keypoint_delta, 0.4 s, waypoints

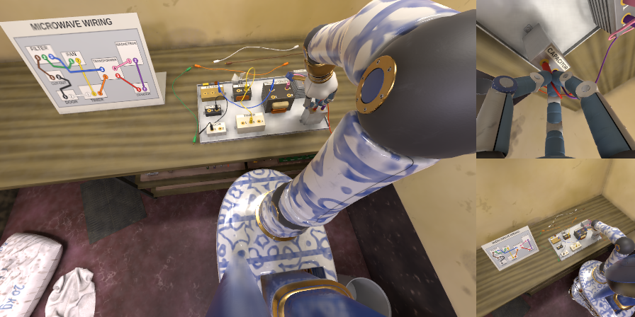R 275 486 430, 38 90 19, 77 -42 48, 0, tips 0 -14 145, 5 -1 148, -6 0 149. Base. Head -7 66. Camera 1456, 0 91 41, 100 0 0

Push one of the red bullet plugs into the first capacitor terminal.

R529495512433516467448525476t500503502i506507498m495506498 B500500500
